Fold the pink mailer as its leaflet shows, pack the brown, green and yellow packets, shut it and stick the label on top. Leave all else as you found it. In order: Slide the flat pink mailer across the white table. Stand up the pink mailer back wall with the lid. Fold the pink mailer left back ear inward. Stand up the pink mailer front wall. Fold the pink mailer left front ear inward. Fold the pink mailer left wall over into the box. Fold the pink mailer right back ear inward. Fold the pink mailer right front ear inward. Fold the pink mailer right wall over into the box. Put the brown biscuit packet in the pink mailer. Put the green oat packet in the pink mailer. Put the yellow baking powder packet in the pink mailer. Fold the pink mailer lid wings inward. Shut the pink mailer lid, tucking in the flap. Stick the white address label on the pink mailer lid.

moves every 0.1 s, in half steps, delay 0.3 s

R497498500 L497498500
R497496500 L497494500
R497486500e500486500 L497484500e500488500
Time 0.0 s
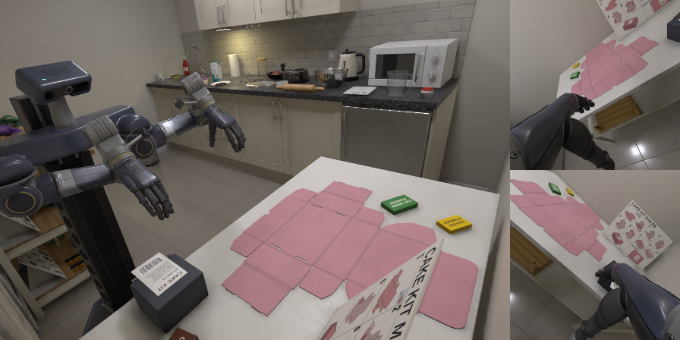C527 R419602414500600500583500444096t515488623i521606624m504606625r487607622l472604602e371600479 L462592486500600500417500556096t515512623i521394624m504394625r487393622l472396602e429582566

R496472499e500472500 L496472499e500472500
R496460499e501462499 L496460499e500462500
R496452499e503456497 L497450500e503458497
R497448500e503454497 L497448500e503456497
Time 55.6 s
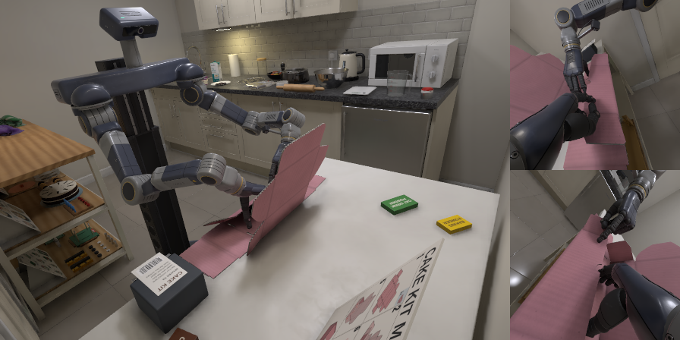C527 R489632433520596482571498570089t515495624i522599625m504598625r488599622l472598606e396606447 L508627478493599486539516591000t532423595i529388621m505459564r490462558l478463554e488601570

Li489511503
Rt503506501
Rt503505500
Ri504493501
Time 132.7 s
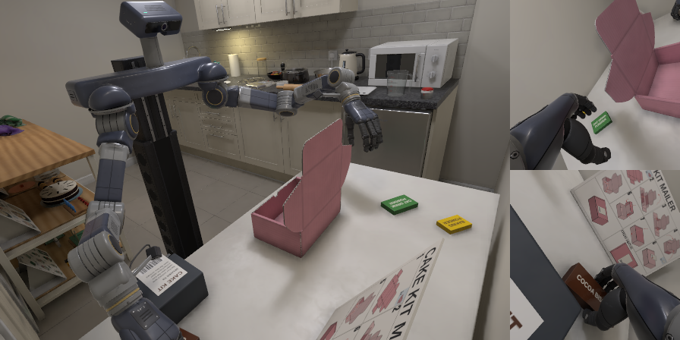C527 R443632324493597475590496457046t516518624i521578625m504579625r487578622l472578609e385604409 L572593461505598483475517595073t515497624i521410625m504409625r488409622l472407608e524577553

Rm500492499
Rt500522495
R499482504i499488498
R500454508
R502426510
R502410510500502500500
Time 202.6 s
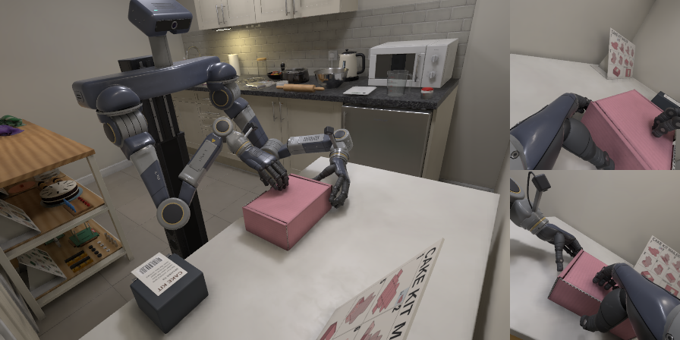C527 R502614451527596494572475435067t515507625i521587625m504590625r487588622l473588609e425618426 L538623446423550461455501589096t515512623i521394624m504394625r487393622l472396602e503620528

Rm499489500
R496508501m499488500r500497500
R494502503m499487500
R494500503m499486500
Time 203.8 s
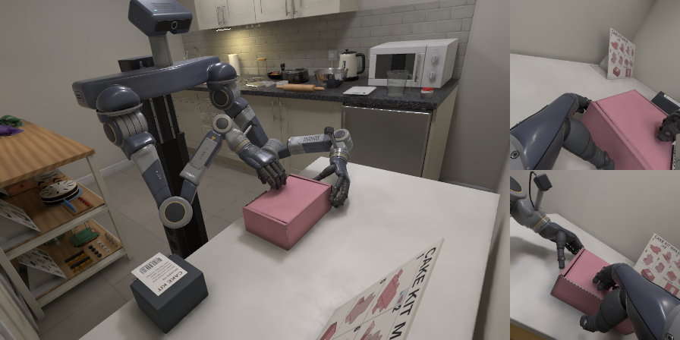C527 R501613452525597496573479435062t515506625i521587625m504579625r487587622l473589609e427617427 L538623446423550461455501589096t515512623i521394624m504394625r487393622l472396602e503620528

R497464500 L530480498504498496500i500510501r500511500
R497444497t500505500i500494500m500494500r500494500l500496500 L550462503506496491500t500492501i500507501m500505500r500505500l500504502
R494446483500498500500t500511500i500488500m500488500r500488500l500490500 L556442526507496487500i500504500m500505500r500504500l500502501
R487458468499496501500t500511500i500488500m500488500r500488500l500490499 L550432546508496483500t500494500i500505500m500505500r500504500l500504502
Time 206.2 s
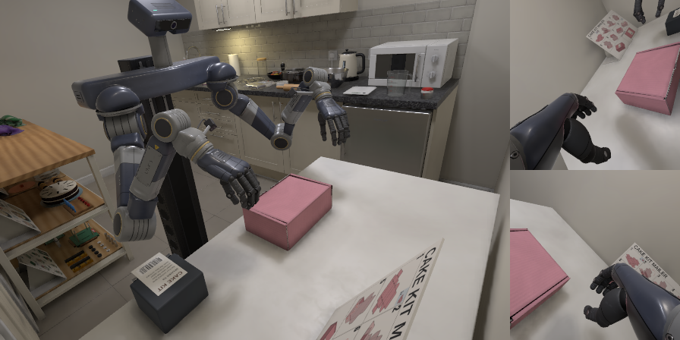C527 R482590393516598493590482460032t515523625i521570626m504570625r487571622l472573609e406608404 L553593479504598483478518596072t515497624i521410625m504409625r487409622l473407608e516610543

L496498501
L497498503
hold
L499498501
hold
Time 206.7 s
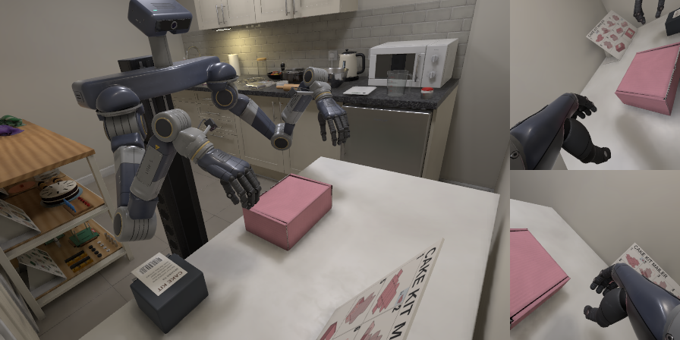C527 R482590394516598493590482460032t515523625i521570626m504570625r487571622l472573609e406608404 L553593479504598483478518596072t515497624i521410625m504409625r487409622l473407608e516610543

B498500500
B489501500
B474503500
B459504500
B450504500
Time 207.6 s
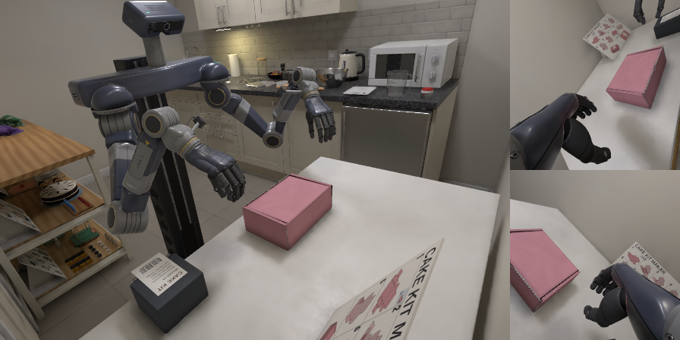C527 R471590406516598493590482460032t515523625i521570626m504570625r487571622l472573609e395608416 L541593492504598483478518596072t515497624i521410625m504409625r487409622l473407608e505610555

B489501499
hold
hold
hold
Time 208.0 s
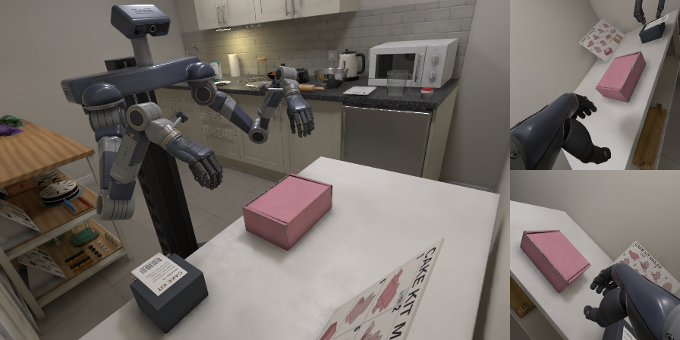C527 R457590420516598493590482460032t515523625i521570626m504570625r487571622l472573609e382608430 L528592505504598483478518596072t515497624i521410625m504409625r487409622l473407608e492610568

hold
hold
hold
hold
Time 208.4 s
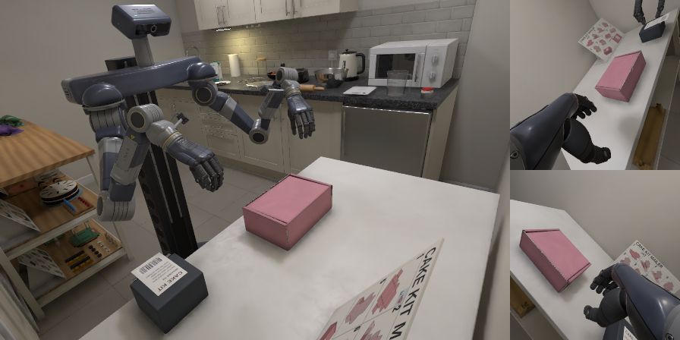C527 R459591418516599493590483460032t515523625i521570626m504570625r487571622l472573609e382608430 L529593504504599483478517596072t515497624i521410625m504409625r487409622l473407608e492610568

hold
hold
hold
Rt500497500i500505501m500497498r500499500
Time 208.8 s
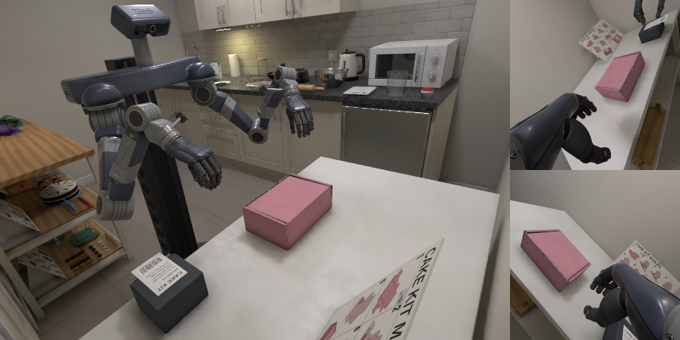C527 R458590419516598493590482460032t515523625i521570626m504570625r487571622l472573609e382608430 L529593505504598483478518596072t515497624i521410625m504409625r487409622l473407608e492610568

Rt500487502i498516502m500484488r501490495l501495499
Rt500475501i496526501m501476471r502474478l505478490
Rt500470498i495527497m502478461r502470457l507467472
Rt500478497i496519496m501492467r499482456l504474456
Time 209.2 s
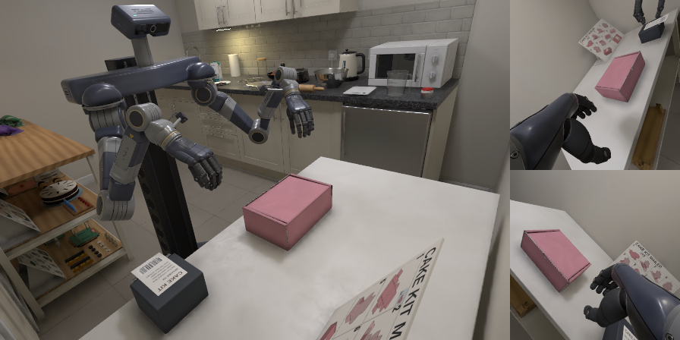C527 R458590419516598493590482460032t515523625i521571626m504569625r487571622l472573609e382608430 L529593505504598483478518596072t515497624i521410625m504409625r487409622l473407608e492610568

Rt500488497m501498483r500497471l501491465
Rm501498493r501501488l500501483
Rm500499495r501500498l501500496
Rr501500498l501500498
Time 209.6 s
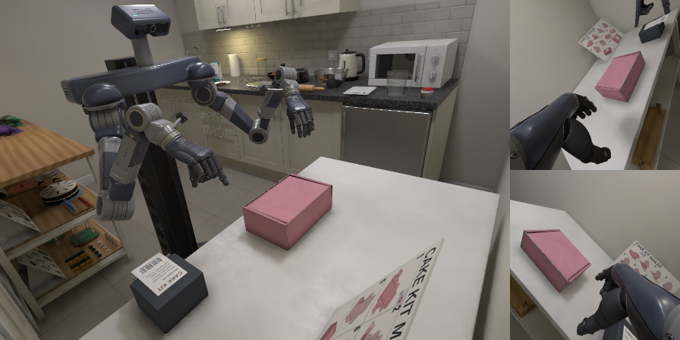C527 R458590419516598493590482460065t515492624i516600626m506543584r489539580l479539580e382608430 L529593505504598483478518596072t515497624i521410625m504409625r487409622l473407608e492610568

R491502497500500497500t500509501i500495501m500501498r500500498l501500497
R467510479500500483500t500517501i500488501
R444518463500500472500i500488501r500500499
R433520457498498467500t500513500i500491499l500500499
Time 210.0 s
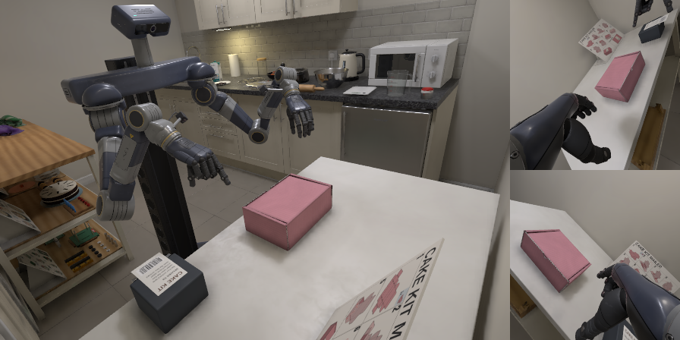C527 R458590419516598493590482460071t515488623i515605624m506543575r490540568l479539562e382608430 L529593505504598483478518596072t515497624i521410625m504409625r487409622l473407608e492610568

R433520457499498466500t500514500i500490499
R434522456499500466500t500515500i500488500
R436524457498500467500t500513500i500487500
R436524457498500467500t500510500i500487500
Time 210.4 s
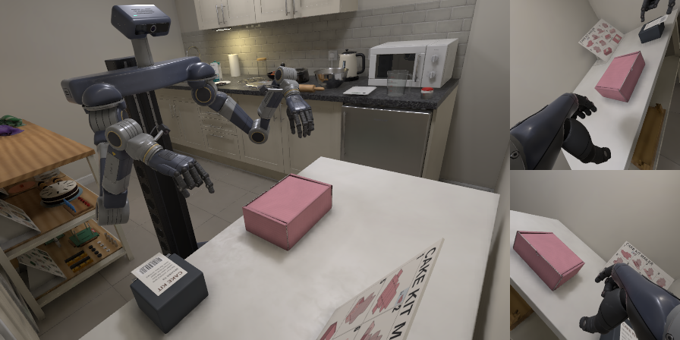C527 R448593412533594493585466460047t515505624i516591625m506543575r490540566l479539560e370619441 L529593505504598483478518596072t515497624i521410625m504409625r487409622l473407608e492610568

R437522456498500467500t500507500i500488500
R437524456498500467500t500503499i500495499m500500499r500500499
R436524457499500466500t502517495i502482495m500500497r500500497l500500498
R436524457499498466500t500501500i500497500m500501500r500501500l501500500
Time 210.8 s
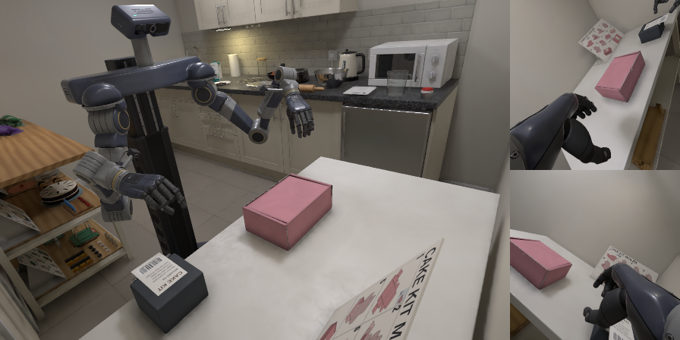C527 R435598402557582492574445461023t515522624i515576625m506543575r490540566l479539560e364628460 L529593505504598483478518596072t515497624i521410625m504409625r487409622l473407608e492610568

R438526457498498467500t501512497i501487497m500500499r500501499l500500499
R444528463498500470500t499493502i498507502m500500502r500500501l500500501
R454534470500500475500t499494502i499506502
R473548482500500486500
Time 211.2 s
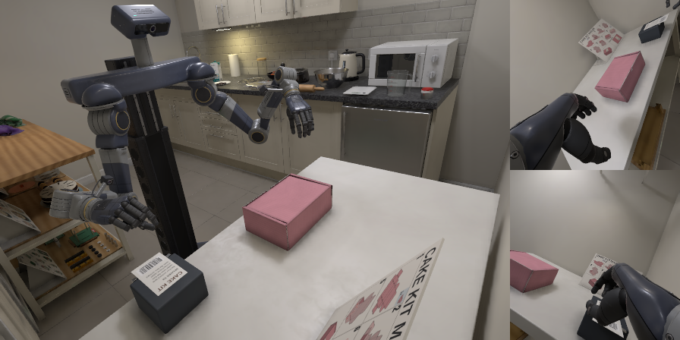C527 R422603392576565492557428462004t516533622i517561623m506543573r490540565l479539559e364631468 L529593505504598483478518596072t515497624i521410625m504409625r487409622l473407608e492610568

R490554493t500496501r500500501
R497534500
hold
hold
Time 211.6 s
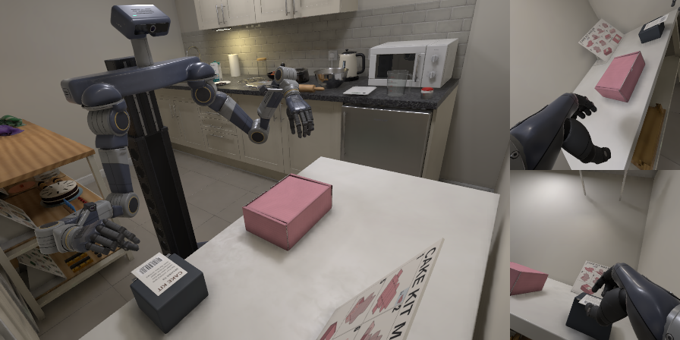C527 R412611385586550491543418462013t515527624i515567625m506544574r490540566l478539559e364631468 L528593504504598483478518596072t515497624i521410625m504409625r487409622l473407608e492610568

R503498500
R517504486
R529510470t500505500i500496500
R532508467t500505499i500496499m500500499r500500499e493492473
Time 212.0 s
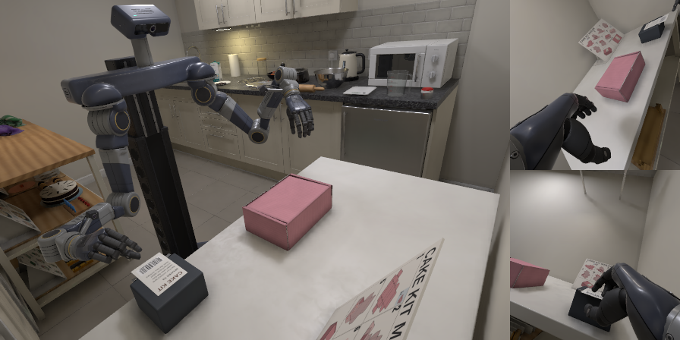C527 R412615385586550491543418462015t515526624i515567626m506544575r490540566l478539559e364631469 L529593505504598483478518596072t515497624i521410625m504409625r487409622l473407608e492610568

R529506473t500504500i500497500m500500499r500500499
R518502481t500504500i500495500m499500500r499500500
R513500490i500496500m500500501r500500501
Rt500504500i501495500
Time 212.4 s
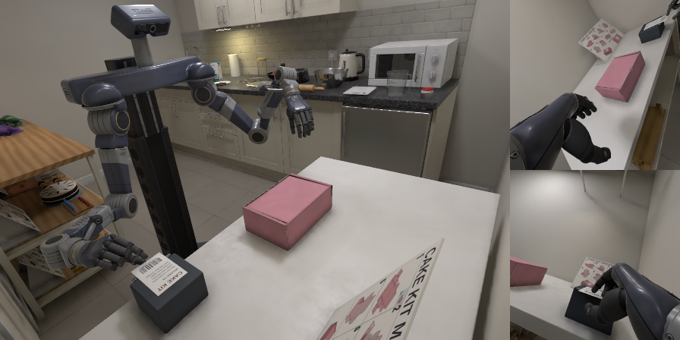C527 R418617379586550492544418462010t515529624i515564625m506543574r490540566l478539559e363630465 L529593504504598483478518596072t515497624i521410625m504409625r487409622l473407608e492610568

R503500500t500504500i501495500
Rt500504500i500501500
R500500500t499504500i499501500
Rt499504500
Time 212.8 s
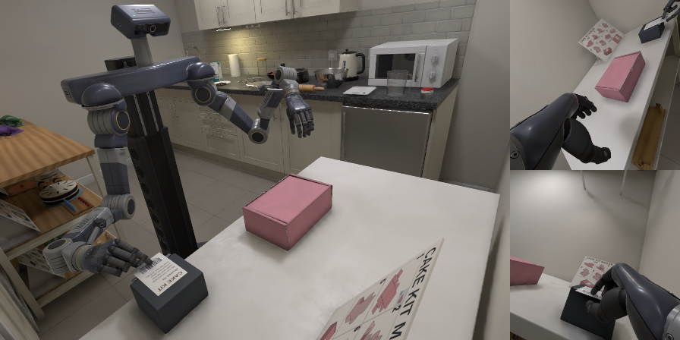C527 R421617376586550492543418462004t515533624i516560625m506543575r490540566l478539560e363629462 L529593505504598483478518596072t515497624i521410625m504409625r487409622l473407608e492610568

Rt500504500
Rt500504500
Rt500501499i500497499m500500499
Rt500504498i501492498m500500497r500500498l501500499
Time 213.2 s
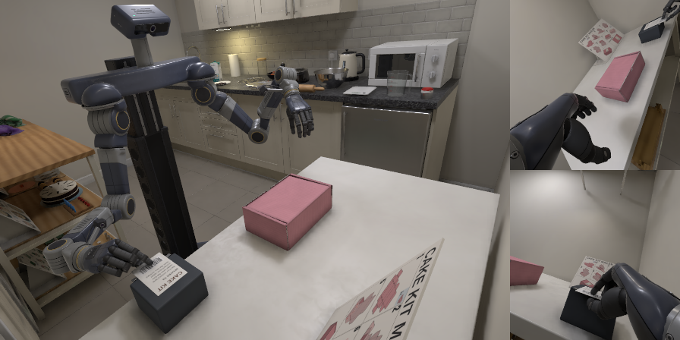C527 R421617376586550491543418462000t515538624i515560626m506544575r490540566l478539560e363629462 L529593505504598483478518596072t515497624i521410625m504409625r487409622l473407608e492610568

Rt501502499i501494499r500500497l501500497
Ri501495499m500500497r500500497
Rm500500497r500500497l500500498
Rm500500497l500501498
Rt500503499r500501498
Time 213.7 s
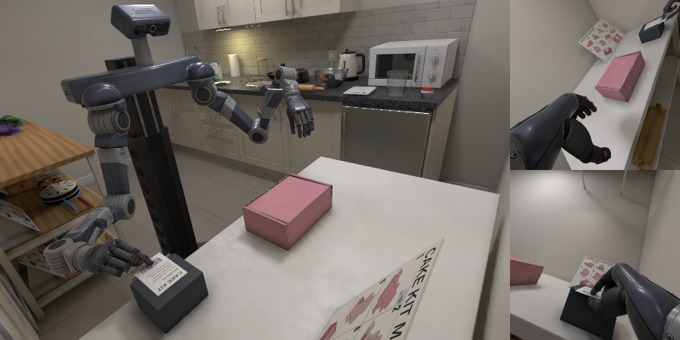C527 R422617376586550491543418462000t515541624i516559626m506544572r490540565l479539558e363629462 L529593505504598483478518596072t515497624i521410625m504409625r487409622l473407608e492610568

Ri500494498m500500498r500501498l500501498
Rm500500498
Ri501494498m500500498r500501498
hold
Rl500500499
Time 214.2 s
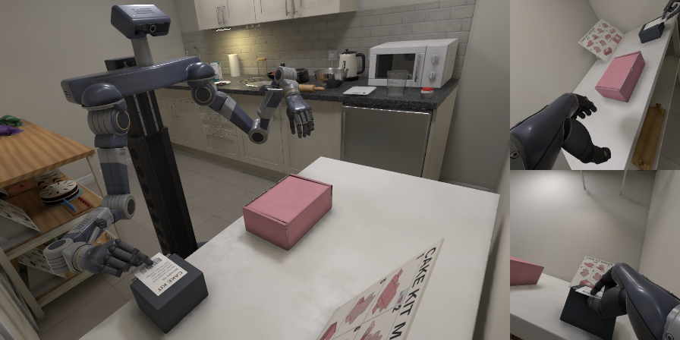C527 R421617376586550491543418462000t515541624i516559626m507544568r490541561l479541554e363629462 L529593505504598483478518596072t515497624i521410625m504409625r487409622l473407608e492610568

R499500501m500500499
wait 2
R500484500 L500500483501496501500t500495500i500505500m500505500r500505500l500504501
R501470499 L502500463504492501500
R501462499t501504499 L504498456504492501500i500505500m500505500r500505500l500504501
R501454499t501502499i500499500m500500501 L502500458504492501500t500496500i500505500m500505500r500505500l500506500
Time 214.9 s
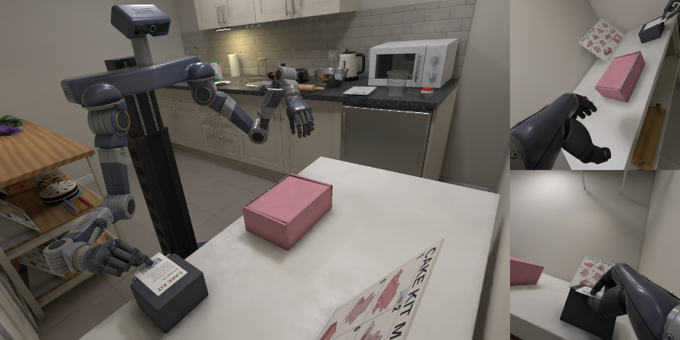C527 R422616376586550491543418462000t515541624i516557625m507544566r490542559l478541553e363629462 L529593503504599483477517596071t515496624i521411625m504410625r487410622l473408608e492609567

R503442497499500499500l501500501 L504500459504492501500t500496500i500505500m500505500r500505500l500506500
R503434497r500500501 L504498459504490501500t500496500i500505500m500505500r500505500l500505500
R508434500m500500501 L504498459504490501500t500496500i500505500m500505500r500505500l500505500
R517442505 L504500459504492501500t500496500i500505500m500505500r500505500l500506500
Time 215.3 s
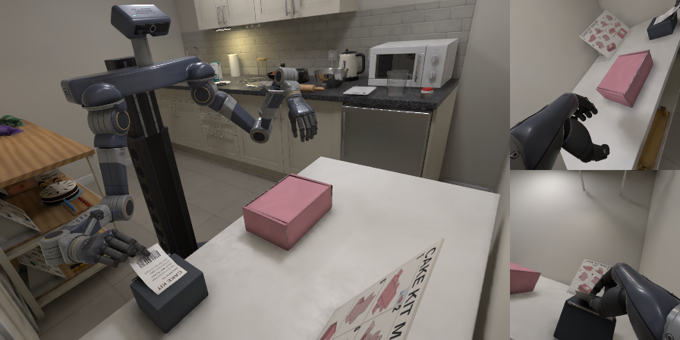C527 R422608375586550491543418462000t515542623i516555625m507544567r490542559l478541553e363628460 L530593494503599487471513595059t515491624i521417625m504416625r487416622l473415609e494607563

R533456521 L502500458503492503500t500496500i500505500m500505500r500505500l500505500
R551472536 L504500459503492503500t500496500i500505500m500505500r500505500l500505500
R562484546 L505500460504492501500t500496500i500505500m500505500r500505500l500505500
R569492553e509512528 L504500459504490501500t500496500i500505500m500505500r500506500l500505500
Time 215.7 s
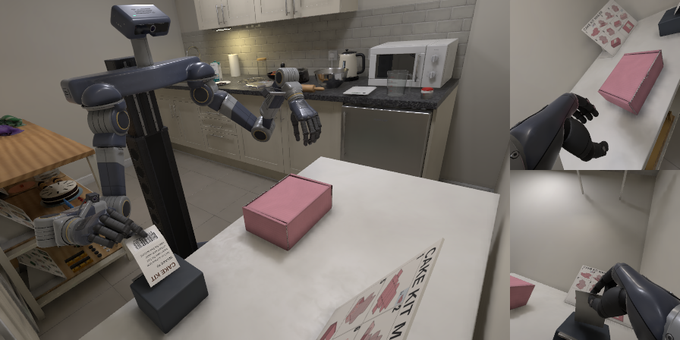C527 R426595375586550491543418462000t515542623i516555625m507544568r490542560l479541554e363626455 L531593485502600491465509593048t515486624i521423625m504423625r487423622l473422609e497604558

R570496554 L504500459504490501500t500495500i500505500m500505500r500505500l500505500
R569496553 L504498459504492501500t500495500i500505500m500505500r500506500l500505500
R570496554500502500500 L501498459504492501500t500495500i500505500m500505500r500506500l500505500
R570496554 L502500460504492501500t500495500i500505500m500505500r500506500l500505500
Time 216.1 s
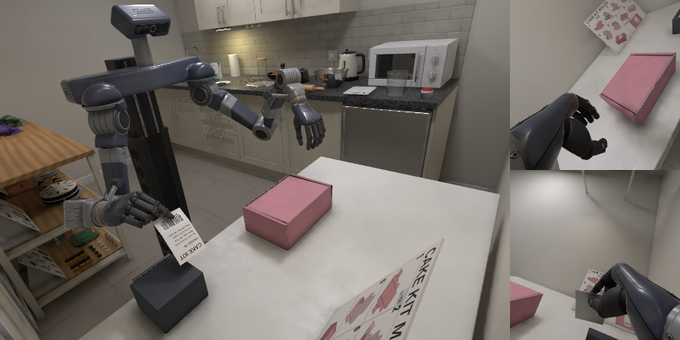C527 R440592386586550491543418462000t515542623i516555625m507544568r490542560l479541554e365628460 L532593475501600495458505591037t515481624i521430625m504429625r487429622l473428609e499600551

R569496553 L504500459504492501500t500495500i500506500m500505500r500506500l500505500
R569496553 L504500459504490501500t500495500i500506500m500505500r500506500l500505500
R570496554 L502498458503490503500t500495500i500506500m500505500r500506500l500505500
R569494553 L502498458503492503500t500495500i500506500m500505500r500506500l500505500
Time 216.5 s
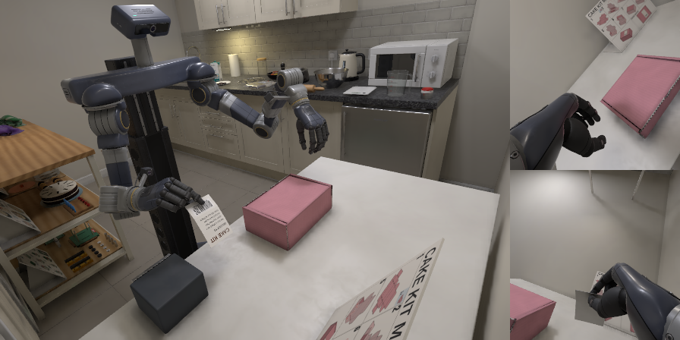C527 R456591397586550491543418462000t515542623i516555625m507544568r490542560l479541554e368630465 L533594466499600499453501588025t515475625i521436626m504435625r487437622l472434609e500595544

R569494553 L504500459504492501500t500495500i500506500m500505500r500506500l500505500
R570496554 L504500459503492500500t500495500i500506500m500505500r500506500l500505500
R569496553499502499500 L504498459503492500500t499494500i500505500m500505500l500505500
R569496553 L504498459504490501500t499494500m500505500
